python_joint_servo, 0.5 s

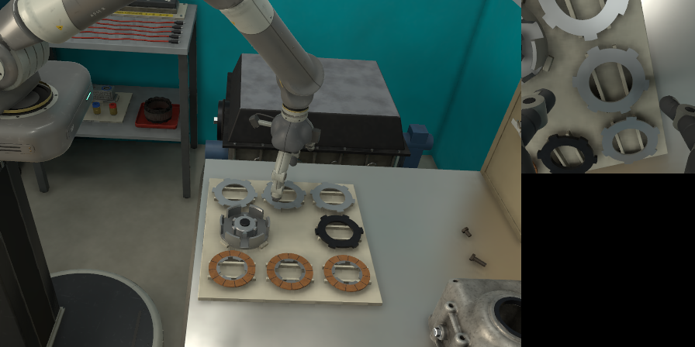R joints 12 50 27 97 -44 47 -51, 625 86 93, -1 1 -100, 33 94 1, 119, tips 0 -72 176, 30 125 157, 0 70 178, -30 125 157. Torso joints 842. Base. Camera 499 -884 873, 5 78 -63, 100 -1 7
arm.servo_j([0.214, 0.880, 0.479, 1.698, -0.773, 0.823, -0.895])
arm.gripper.move(0.119)
arm.move_thumb(0.000, -0.072, 0.176)
arm.move_index(0.030, 0.125, 0.157)
arm.move_middle(0.000, 0.070, 0.178)
arm.move_ring(-0.030, 0.125, 0.157)
torso.move(0.842)
base.move(0.000, 0.000, 0.000)

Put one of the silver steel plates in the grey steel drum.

arm.servo_j([0.207, 0.888, 0.471, 1.704, -0.776, 0.789, -0.869])
